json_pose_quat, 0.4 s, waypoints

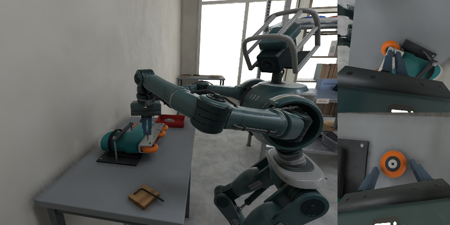R 694 -181 30, 48 15 -86, 32 -95 1, 79. L 535 198 150, 0 0 -100, 98 21 0, 9. Base. Camera 330 831 438, 18 -94 -30, -98 -18 -1
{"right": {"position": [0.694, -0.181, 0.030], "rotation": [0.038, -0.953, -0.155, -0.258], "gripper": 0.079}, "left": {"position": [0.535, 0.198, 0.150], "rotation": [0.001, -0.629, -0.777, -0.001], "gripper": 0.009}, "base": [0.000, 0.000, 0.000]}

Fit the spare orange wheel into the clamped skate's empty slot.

{"right": {"position": [0.697, -0.179, 0.016], "rotation": [0.037, -0.953, -0.155, -0.258]}, "left": {"gripper": 0.000}}
